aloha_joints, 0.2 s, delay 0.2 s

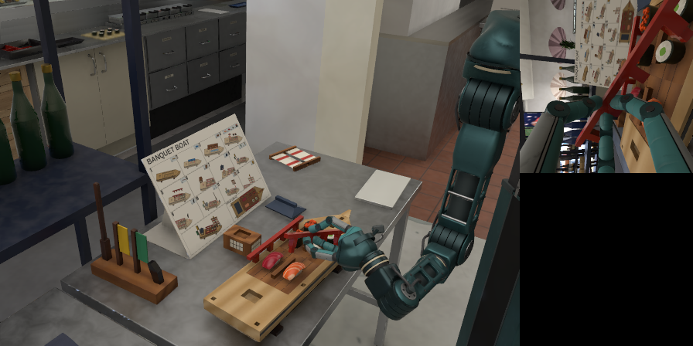R joints -46 0 97 -119 -102 -80, 434 27 176, 69 -70 -18, 15 38 -91, 13, tips 0 -15 152, 13 7 153, -13 8 152. Torso joints 663. Base. Camera 607 962 831, -4 -89 -46, -100 4 2
[-0.809, -0.003, 1.696, -2.079, -1.784, -1.398, 0.09, 0.000, -0.015, 0.152, 0.013, 0.007, 0.153, -0.013, 0.008, 0.152, 0.663, 0.000, 0.000, 0.000]

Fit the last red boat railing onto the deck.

[-0.874, -0.141, 1.546, -2.166, -1.675, -1.420, 0.00, 0.000, -0.004, 0.147, 0.001, -0.004, 0.145, -0.002, -0.001, 0.145, 0.663, 0.000, 0.000, 0.001]
